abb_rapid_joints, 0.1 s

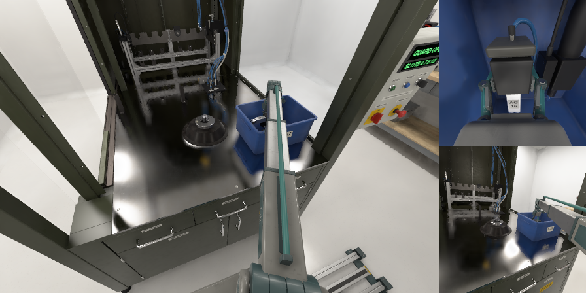R joints 30 91 257 257 0 -91 -122, 892 -491 82, 0 0 -100, -100 -3 0, 53. Torso joints 606. Camera 34 142 801, 68 -24 -69, -33 -94 0
MoveAbsJ [30.3,90.8,257.1,257.0,0.0,-90.8,-121.9], vmax, fine, tool0;
g_MoveTo 53.5;
Set_torso [606.3];

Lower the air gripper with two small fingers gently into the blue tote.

MoveAbsJ [30.3,89.1,256.5,256.5,0.0,-89.0,-121.9], vmax, fine, tool0;
g_MoveTo 41.4;
